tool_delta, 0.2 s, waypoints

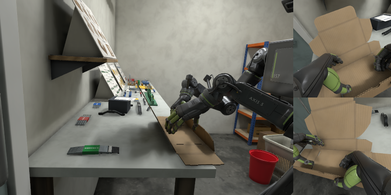R 185 258 796, 29 67 -68, -94 33 -8, 38, tips 17 14 124, 21 66 125, 4 69 125, -12 67 121, -24 69 109. L 150 237 666, -2 94 35, 100 -1 7, 81, tips 15 -2 124, 21 -92 125, 4 -104 124, -12 -100 120, -28 -93 108. Base. Camera 1144, 1 19 98, 100 -5 0

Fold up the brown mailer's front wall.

R496503507503501501462t502540488i500486496m500494497r500501501l496502500 L463490471504518501496t500500500i500500500m500511501r500507501l500499500 B500500500
